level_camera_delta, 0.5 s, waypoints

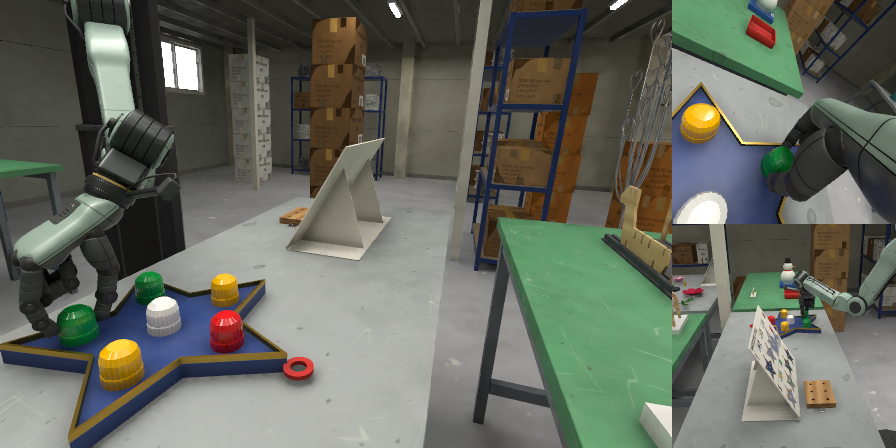R -349 272 446, 1 100 -1, -67 0 -74, 23, tips 21 27 149, 20 85 150, 8 54 76, -13 51 67. Base. Camera 330, 1 28 96, 100 -3 0

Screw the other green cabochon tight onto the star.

R500499500501569500486t500499500i500499500m500499501r500499501 B500500500
